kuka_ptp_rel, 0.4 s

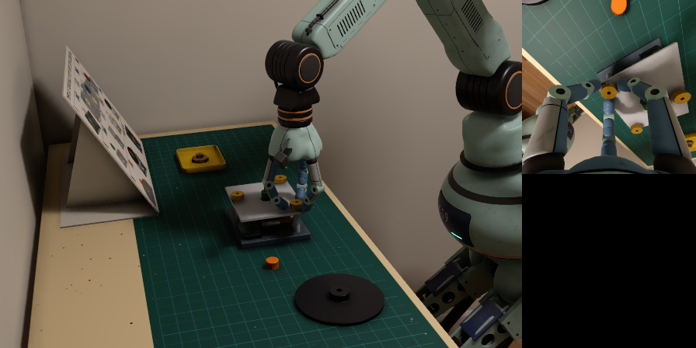R joints -24 23 89 -5 59 88, 466 210 77, 0 0 -100, 48 -88 0, 29, tips 0 -22 146, 20 11 147, -20 11 147. Torso joints 187. Base. Camera 779 1306 621, -20 -90 -40, -97 23 -3

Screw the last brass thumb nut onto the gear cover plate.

PTP_REL {A1 0.01, A2 0.05, A3 -0.09, A4 -0.01, A5 0.11, A6 -51.08}
GRIP(29.9)
